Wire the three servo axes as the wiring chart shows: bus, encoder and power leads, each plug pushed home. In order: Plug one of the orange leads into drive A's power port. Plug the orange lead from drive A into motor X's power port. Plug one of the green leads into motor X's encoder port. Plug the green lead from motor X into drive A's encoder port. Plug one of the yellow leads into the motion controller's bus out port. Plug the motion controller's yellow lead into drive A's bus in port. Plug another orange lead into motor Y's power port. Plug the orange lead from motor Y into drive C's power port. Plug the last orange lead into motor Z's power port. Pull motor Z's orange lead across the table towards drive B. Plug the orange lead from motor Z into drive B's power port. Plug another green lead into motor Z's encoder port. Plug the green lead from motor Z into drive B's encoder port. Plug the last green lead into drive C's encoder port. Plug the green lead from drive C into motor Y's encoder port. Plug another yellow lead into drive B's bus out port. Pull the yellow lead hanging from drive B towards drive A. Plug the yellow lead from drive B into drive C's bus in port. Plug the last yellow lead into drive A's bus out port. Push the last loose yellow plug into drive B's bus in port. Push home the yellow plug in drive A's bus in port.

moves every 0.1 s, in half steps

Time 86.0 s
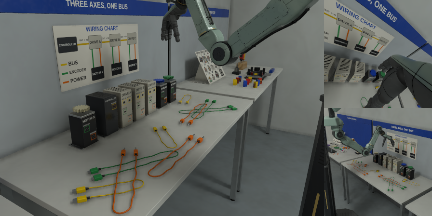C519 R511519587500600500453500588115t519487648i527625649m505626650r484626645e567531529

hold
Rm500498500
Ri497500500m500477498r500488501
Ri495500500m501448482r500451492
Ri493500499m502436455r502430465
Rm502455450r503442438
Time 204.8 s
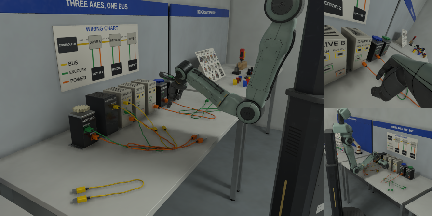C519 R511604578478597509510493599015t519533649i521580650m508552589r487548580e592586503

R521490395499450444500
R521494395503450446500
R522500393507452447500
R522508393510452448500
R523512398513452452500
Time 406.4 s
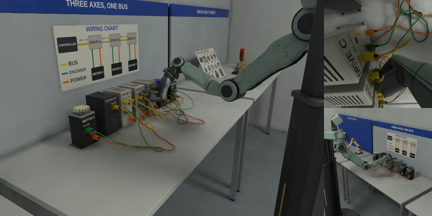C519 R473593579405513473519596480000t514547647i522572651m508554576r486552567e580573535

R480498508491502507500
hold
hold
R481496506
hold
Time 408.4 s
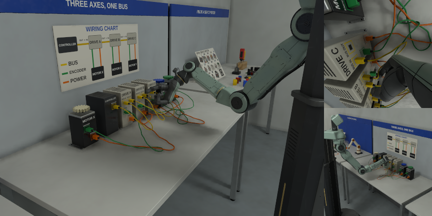C519 R485593578403504474505600497016t519532649i520581650m508553590r486548580e591584527

R571484475506498507500
R564466470507498505500
R554448469511498500500
R541442464524500492500
R532444459537504481500
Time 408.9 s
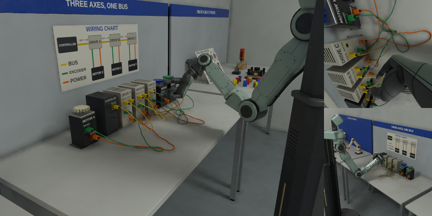C519 R500583570404508475506599509016t519532649i520581650m508553590r486548580e600591519

R525450456545508476500
R518460456548510475500
R516470461544510478500
R514478467538508482500
R513484471533506485500
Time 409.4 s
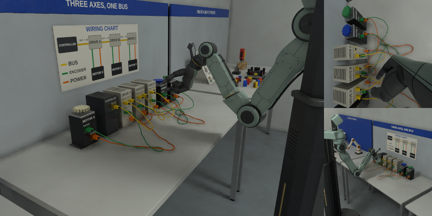C519 R506574559407537494530582548016t519532649i520581650m508553590r486548580e596593510

R512490474528506487500
R508494479522504491500
R506496485515502495500
R503498492508502496500
R499500497503500499500
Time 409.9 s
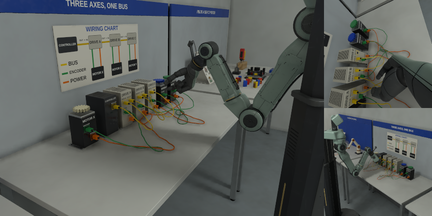C519 R508573556410544503537572559016t519532649i520581650m508553590r486548580e596595503

R498500499
hold
R498498499t500501500i500499500
R488498493506500496500t500504500i500496500
R475498487514500492500t500504500
R459500479522500487500t500504500i501496500
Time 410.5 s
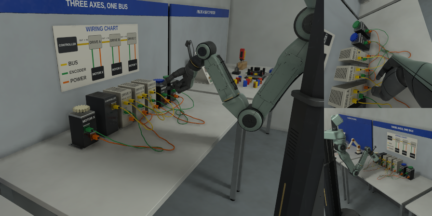C519 R506573554411546505538568563011t520535649i520578650m508553590r486548580e594594502

R446500472528500482500t500504500i501496500
R433504467533500480500i501496500
R425508466537498475500t500504500i500496500
R420514469537498473500t500504500i500496500
R422520476537500475500t500504500i500496500
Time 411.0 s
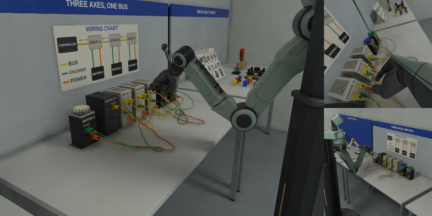C519 R487575547423560521549535580003t520540649i521572650m508553590r486548580e581590493

R428524482534500478500t500504500i501496500
R436528487530500483500t500504500i501496500
R446532497524500486500t499504500i500496500
R452534504517500487500t499504500i500496500
R461532509511500493500t500504500i500496500
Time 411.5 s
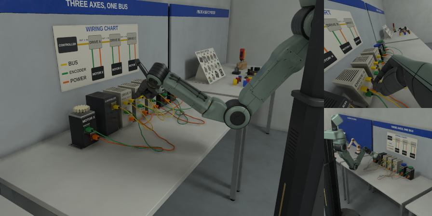C519 R472583545434566536552505585000t519546649i522566650m508553590r486548580e572585488

R471530511506500496500
R481522510503500499500t501504499i501495499m500499499r500500499
R488514509t501509497i502491497m500499496r500500497
R496508505500500500500r500500496
R499502502t500504499i500496499m500500496r500500496
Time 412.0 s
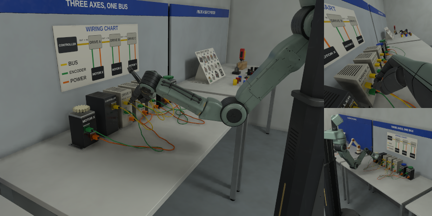C519 R465589547436566539552500585000t520549649i523563650m508552587r486548578e569583488

Rt500503499m500500496r500500496
Rr500501497
R499500502500502500500m500501497
R494506500500510500500m500501499
R487510500500518500500i501497499r500501500
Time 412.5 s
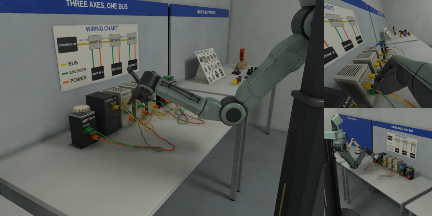C519 R465590548437566541555500584000t519548649i522563651m508553582r486549573e567582488

R487508502500514500500
R488504504
R492502505
R493498506
R494500504t501506498i501494498
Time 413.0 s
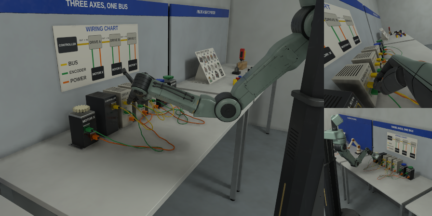C519 R462591549440566545560500580000t519548649i523563651m508553582r486550573e563578488

R494502504t501507498i501493498m500500499r500500499
R495502502t502509497i501491497m500500498r500500498
Rt502509497i501490496m500500497r500501498
Rt502510497r500501498
Rt502511497i502489496m500500498r500501498
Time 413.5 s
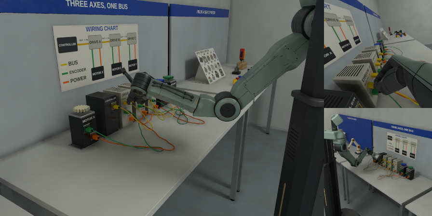C519 R461590549440566545560500580000t518549648i522563650m508553579r486551570e562577489

Rt503512496i502488496m500500498
R497504503t503512496m500501498r500501498
Ri502487495m500501498
R494504504
R492506505
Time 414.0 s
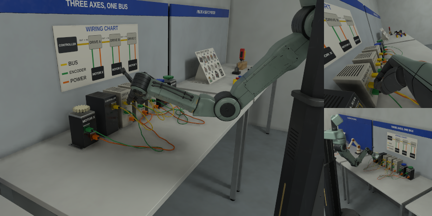C519 R461590549440566545560500580000t517550648i522563650m508554576r486552568e562577489

R491508507
R488508509r500500499
hold
hold
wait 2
R488508509
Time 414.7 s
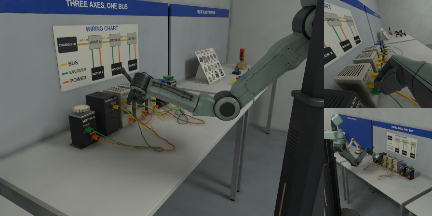C519 R461590549440566545560500580000t516551648i522563650m508554576r486552567e562577489

R488506509
R488506509
R488508510
hold
R490508511
hold
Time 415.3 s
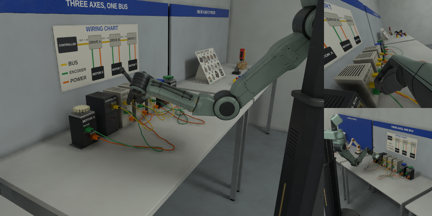C519 R460590549440566545560500580000t515552647i522563650m508554576r486552567e561576489

hold
R493506506
R499504504
R504502501
R504498499
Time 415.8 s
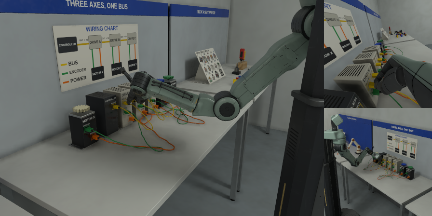C519 R461590549440566545560500580000t516551647i522563650m508554576r486552567e562577489

R504498499
hold
hold
hold
R502496501498494495500
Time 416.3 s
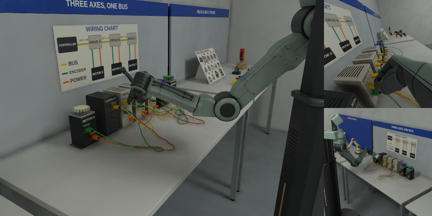C519 R461590549440566545560500580000t516551648i522563650m508554576r486552567e562577489

R504494501493490491500t504504498i501494497m500499503r500499503
R506492502493488491500t503492500i499506499m500500507r500497507
R506492502493488491500t503484501i499516501m500497510r500499509
R504496501496492494500t502484501i498516501m500499509r500499507
Rt500490501m499500506r500499506
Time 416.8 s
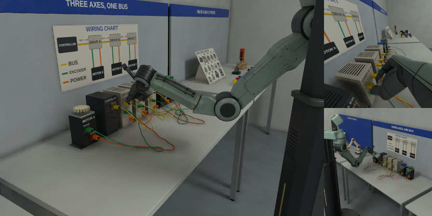C519 R462588549441573535552500586010t519535648i521577650m508552587r486549577e563578490

Rm500500503
Rm500500502
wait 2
R495502502
R489508507
R486512510
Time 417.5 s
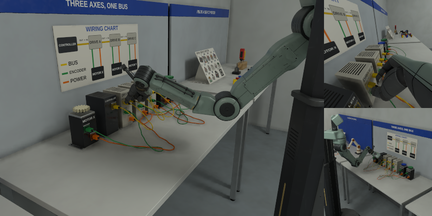C519 R461589550441573535552500586013t519533649i520579650m508552590r486548580e563577491

R486514510
R488512509
R492508505
hold
Rt500501500
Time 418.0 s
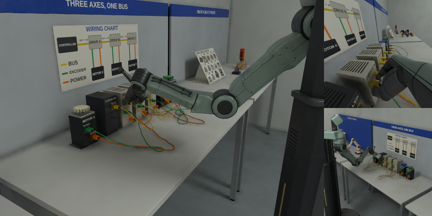C519 R458592551441573535552500586013t519533649i521578650m508552590r486548580e561576492

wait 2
Rt500504500i500498500
Rt500506500i500496500
hold
R500500500t500505500i500496500
Rt500500499i500496500
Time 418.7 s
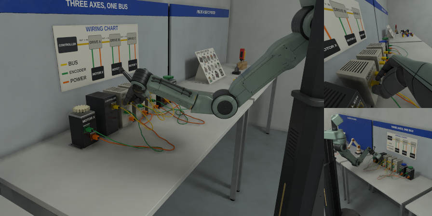C519 R458592552441573535552500586005t519539649i521574650m508552590r486548580e561576492

Ri500496500
Rt500499500
Rt501508499i501494498m500500499r500500499
Rt502515497i502488496m500499496r500500496
Rt502520494i503484494
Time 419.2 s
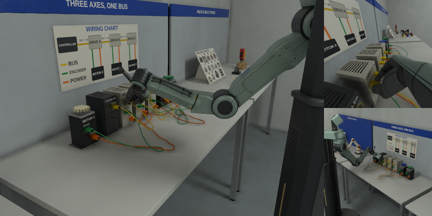C519 R458592552441573535552500586002t519540649i521570650m508552589r486548578e561576492

Rt502518494i503484494m500500496r500500496
Rt502518494i503483494m500500496r500500497
Rm500500496r500500497
Rm500500496r500501497
hold
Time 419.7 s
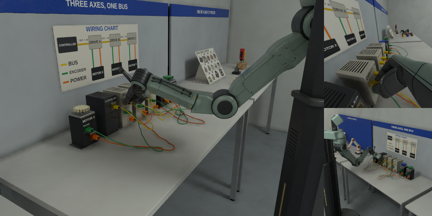C519 R458592551441573535552500586001t519541648i522570650m508552583r486549573e561576492

Rm500500496r500501497
hold
Rm500500497r500501497
Rm500501498
R497500501498502499500t503526490i504475489r500502498
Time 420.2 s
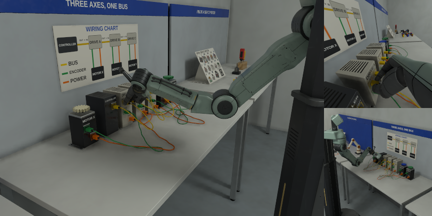C519 R458592551441573535552500585001t519541648i522570650m508553577r486551568e561576492

R495500502495506502500t503529488i505472487m500502499
R490500503497506501500t504529488i506471487m500501499
R486500503508506495500
R484502503508508496500i505472488
R483504506497506503500
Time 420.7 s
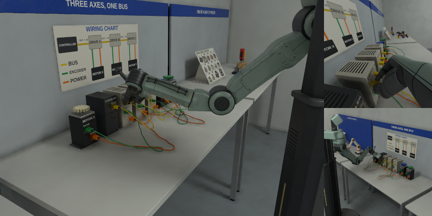C519 R458592551445573540557498582000t517543648i521571650m508554576r486552567e557572491

R484504509492502505500
Rt506528489i505470487
R484504509499500502500
hold
hold
